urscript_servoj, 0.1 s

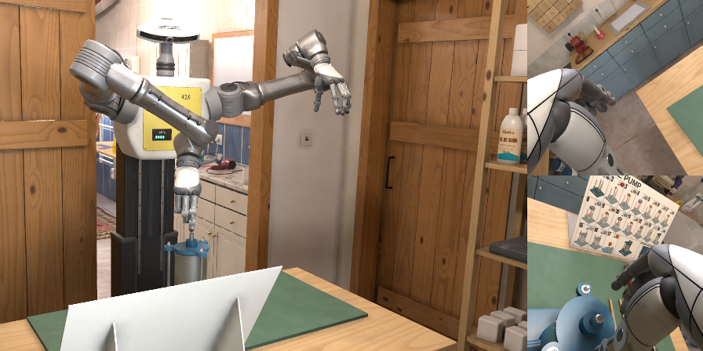R joints 98 46 -106 114 -120 80 -51, 552 -144 248, 0 0 -100, 84 -54 0, 56, tips 11 7 136, 23 97 138, 6 61 120, -11 43 71. L joints 70 97 -40 136 87 -80 61, 521 341 553, 0 0 -100, -100 0 0, 104, tips 9 10 133, 25 -112 135, 7 -113 135, -11 -113 131. Torso joints 926. Base. Camera 1878 -829 626, -81 56 -16, 56 83 4
servoj([1.7088, 0.7957, -1.8457, 1.9933, -2.0997, 1.3893, -0.8921]) # right
rq_move(118) # right
set_thumb([0.011, 0.007, 0.136]) # right
set_index([0.023, 0.097, 0.138]) # right
set_middle([0.006, 0.061, 0.120]) # right
set_ring([-0.011, 0.043, 0.071]) # right
servoj([1.2133, 1.6942, -0.6895, 2.3687, 1.5157, -1.3979, 1.0710]) # left
rq_move(0) # left
set_thumb([0.009, 0.010, 0.133]) # left
set_index([0.025, -0.112, 0.135]) # left
set_middle([0.007, -0.113, 0.135]) # left
set_ring([-0.011, -0.113, 0.131]) # left
set_torso([0.926])
set_base([0.000, 0.000, 0.0000])

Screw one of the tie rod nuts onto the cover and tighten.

rq_move(77) # right
set_thumb([0.009, -0.009, 0.133]) # right
set_index([0.017, 0.112, 0.135]) # right
set_middle([0.007, 0.047, 0.086]) # right
set_base([0.000, 0.000, -0.0001])
